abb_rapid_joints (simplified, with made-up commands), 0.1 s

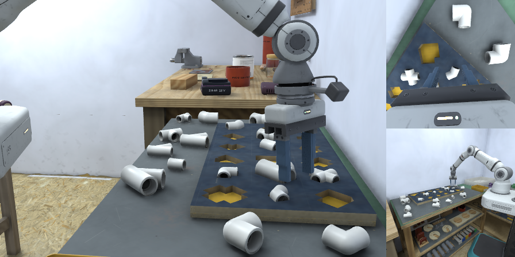R joints 18 54 74 -4 48 46, 697 -216 97, 4 -7 -100, -87 -49 0, 55. Torso joints 550. Base. Camera 404 -880 349, 16 96 -24, 99 -16 -1
MoveAbsJ [17.7,54.4,74.4,-4.1,47.9,45.5], v10, fine, tool0;
g_MoveTo 55.2;
Set_torso [549.6];
Set_base [0.0,0.0,0.0];

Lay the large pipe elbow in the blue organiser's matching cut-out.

MoveAbsJ [22.7,52.1,79.2,-2.1,46.9,38.8], v400, fine, tool0;
Set_base [-0.1,0.0,0.0];
